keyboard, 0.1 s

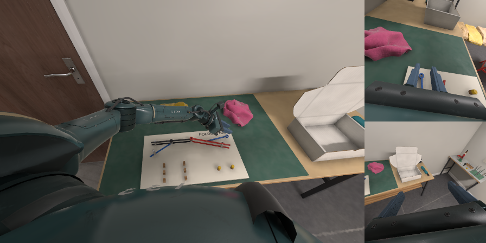R 602 66 -146, 46 48 75, 87 -43 -25, 110. L 225 555 447, 82 57 5, 6 1 -100, 27. Base. Head 24 48. Camera 633, 0 75 67, 100 0 0

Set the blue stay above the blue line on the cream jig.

L> d2 f7
